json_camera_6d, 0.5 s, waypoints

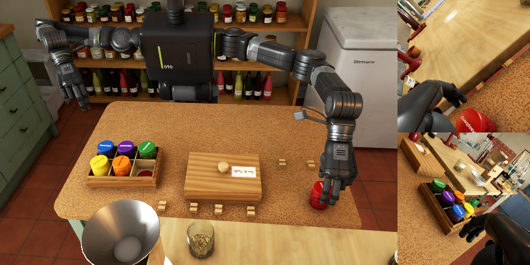R -398 -104 1047, 13 85 50, 45 40 -80, 63, tips 15 8 125, 24 85 126, 7 86 126, -10 40 66, -22 39 60. L 336 145 813, 3 75 66, 16 -66 74, 74, tips 15 -2 125, 24 -91 126, 6 -91 125, -10 -40 66, -21 -39 59. Base. Camera 1590, -3 -75 -66
{"right": {"position": [-0.398, -0.104, 1.047], "rotation": [0.884, -0.332, 0.330, 0.449, 0.400, -0.799], "gripper": 0.063, "thumb": [0.015, 0.008, 0.125], "index": [0.024, 0.085, 0.126], "middle": [0.007, 0.086, 0.126], "ring": [-0.010, 0.040, 0.066], "little": [-0.022, 0.039, 0.060]}, "left": {"position": [0.336, 0.145, 0.813], "rotation": [-0.986, -0.083, 0.145, 0.163, -0.657, 0.736], "gripper": 0.074, "thumb": [0.015, -0.002, 0.125], "index": [0.024, -0.091, 0.126], "middle": [0.006, -0.091, 0.125], "ring": [-0.010, -0.040, 0.066], "little": [-0.021, -0.039, 0.059]}, "base": [0.000, 0.000, 0.000]}

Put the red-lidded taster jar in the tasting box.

{"right": {"position": [-0.398, -0.104, 1.047], "rotation": [0.884, -0.333, 0.329, 0.448, 0.399, -0.800], "gripper": 0.063, "thumb": [0.015, 0.008, 0.125], "index": [0.024, 0.085, 0.126], "middle": [0.007, 0.086, 0.126], "ring": [-0.010, 0.040, 0.065], "little": [-0.021, 0.039, 0.060]}, "left": {"position": [0.338, 0.155, 0.822], "rotation": [-0.986, -0.080, 0.146, 0.162, -0.655, 0.738], "gripper": 0.074, "thumb": [0.015, -0.002, 0.125], "index": [0.023, -0.091, 0.126], "middle": [0.006, -0.091, 0.125], "ring": [-0.010, -0.040, 0.066], "little": [-0.021, -0.039, 0.059]}, "base": [0.000, 0.000, 0.000]}
